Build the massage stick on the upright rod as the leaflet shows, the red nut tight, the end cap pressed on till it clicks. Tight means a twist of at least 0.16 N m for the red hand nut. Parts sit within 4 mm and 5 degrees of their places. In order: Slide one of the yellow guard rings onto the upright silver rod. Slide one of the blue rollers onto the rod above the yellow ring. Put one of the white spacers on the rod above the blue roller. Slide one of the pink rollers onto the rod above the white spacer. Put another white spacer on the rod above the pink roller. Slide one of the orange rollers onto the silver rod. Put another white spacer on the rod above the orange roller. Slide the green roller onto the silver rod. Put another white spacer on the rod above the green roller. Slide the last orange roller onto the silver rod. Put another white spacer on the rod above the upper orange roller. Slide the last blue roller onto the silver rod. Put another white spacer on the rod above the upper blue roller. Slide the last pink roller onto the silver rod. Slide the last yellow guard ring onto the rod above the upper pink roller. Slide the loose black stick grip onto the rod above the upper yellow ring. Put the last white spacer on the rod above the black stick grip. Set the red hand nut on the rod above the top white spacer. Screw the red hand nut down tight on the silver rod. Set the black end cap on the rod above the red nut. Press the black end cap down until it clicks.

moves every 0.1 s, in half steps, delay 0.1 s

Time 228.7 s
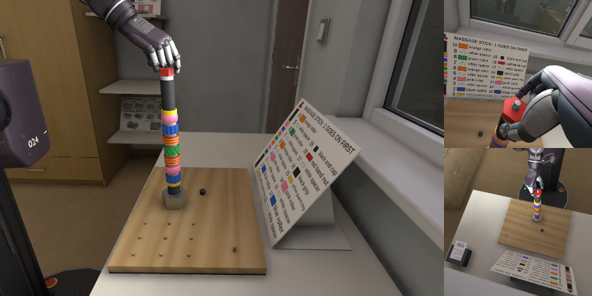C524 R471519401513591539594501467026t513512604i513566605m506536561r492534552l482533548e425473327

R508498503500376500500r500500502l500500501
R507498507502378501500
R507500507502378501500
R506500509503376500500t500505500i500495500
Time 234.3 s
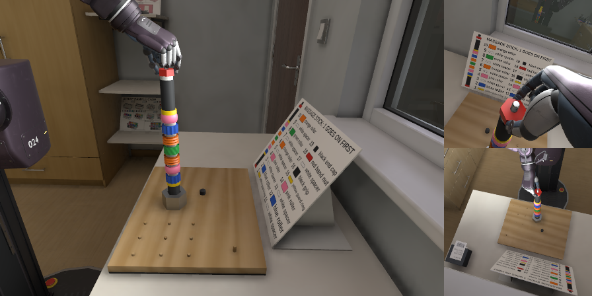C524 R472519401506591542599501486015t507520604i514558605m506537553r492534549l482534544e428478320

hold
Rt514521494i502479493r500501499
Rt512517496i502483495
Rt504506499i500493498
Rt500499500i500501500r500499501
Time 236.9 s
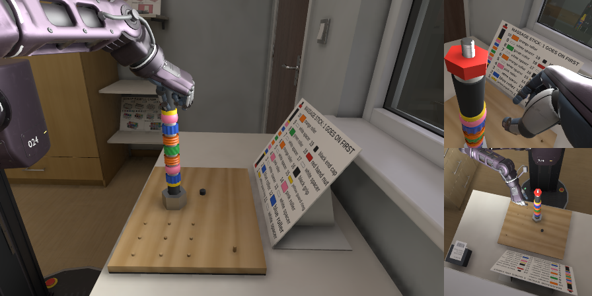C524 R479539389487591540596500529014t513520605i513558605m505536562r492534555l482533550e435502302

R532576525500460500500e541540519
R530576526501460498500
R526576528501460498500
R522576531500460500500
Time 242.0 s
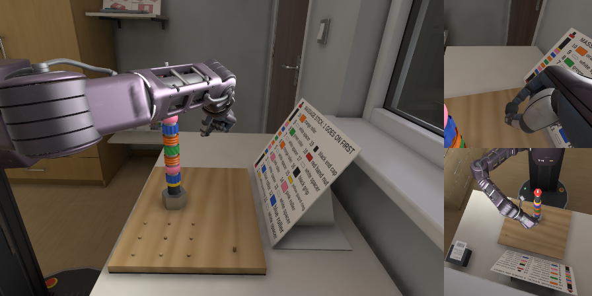C524 R495554404461587531562500578005t512527605i513553606m505537558r492535551l482533547e456521321

R496382485498522499500t502507499l500501499
R489382488498522499500e471438492
R482382487497522498500e466432493
R465386490497524498500e458432490
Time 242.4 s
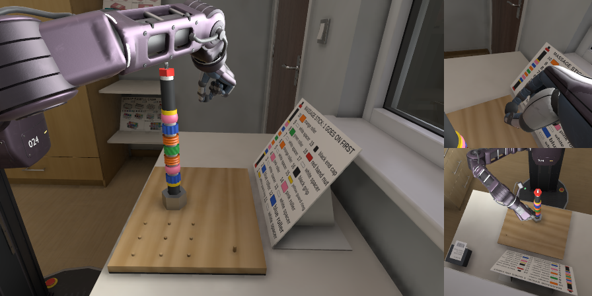C524 R494531400467588535573500568005t513527605i513553606m505537558r492535551l482534546e451509318

R449394493498526499500e453434484
R430420495498526499500e447446475
R417444496498522499500e446458469
R426470494500516500500e456474469
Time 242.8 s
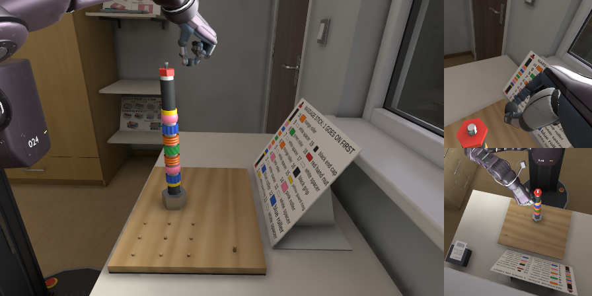C524 R484513399474588539584500555005t513527605i513553606m505537558r492535551l482534546e442496315

R447484492e468486475
R472494495500504500500e483496486
Re495500494
hold
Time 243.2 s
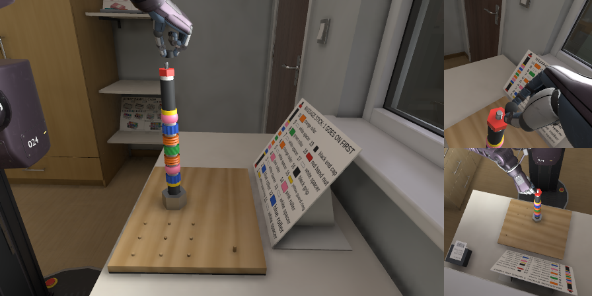C524 R475510397477588541587500549005t513527605i513553606m505537558r492535551l482534546e435492310

hold
hold
hold
R489502512498498503500
R483504520497496508500
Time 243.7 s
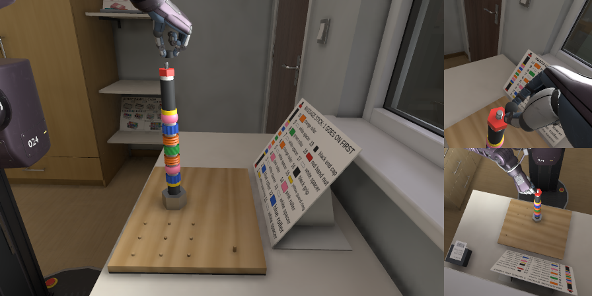C524 R475510397477588541587500550005t513527605i513553606m505537558r492535551l482534546e435492310

R485510521496494509500
R494514513495494507500
R498516506
R499516502t500505499i500495499
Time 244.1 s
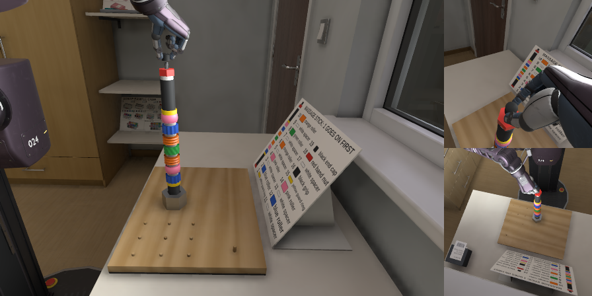C524 R472512400471588537585506553005t513527605i513553606m505537558r492535551l482534546e437492313

R499512502t500502500i500498500
R499508502t500499500i500501500
Rt500497500i500503500
Rt500495500i500505500
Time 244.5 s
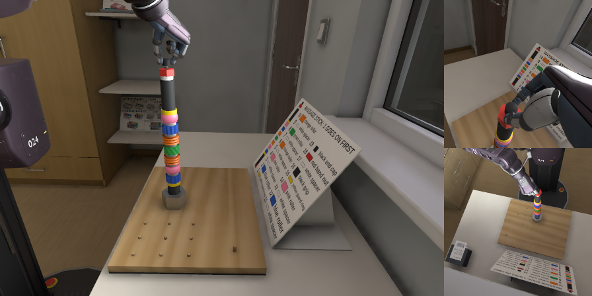C524 R472514400471588537585506553007t513526606i513554606m505537558r492535551l482534546e438493312

Rt500492499i500507499m500500502r500500502l500500501
Rt500494499i500503499m500499503r500499503l500499502
Rt500497499l500499503
R498496503501502496500m500500502r500499503
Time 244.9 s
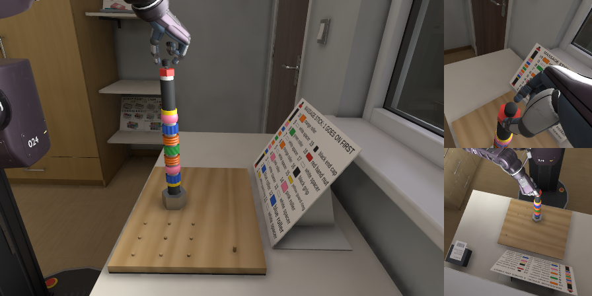C524 R472514400471588537585506553016t513519605i513560605m505536560r492534553l482533547e438493312

R496484502500508483500t500501500m500500502
R492476501499512470500l501500501
R490474503494512464500e463468496
R489478505489510463500m500501501
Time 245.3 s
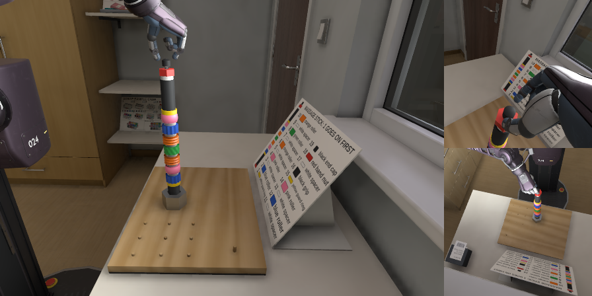C524 R472511400485591538588495548015t513520605i513559605m505536562r492534555l482533549e435491311

R491484506488510462500
R493488507488508462500
R494490505488506462500
R495492504488504465500
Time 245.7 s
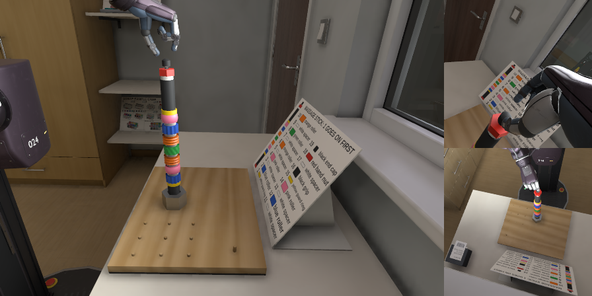C524 R472508400511595531587476544015t513520605i513559605m505537562r492534555l483533550e429485312

R495496504489504470500
R495498504492502480500
hold
R499500502500500497500
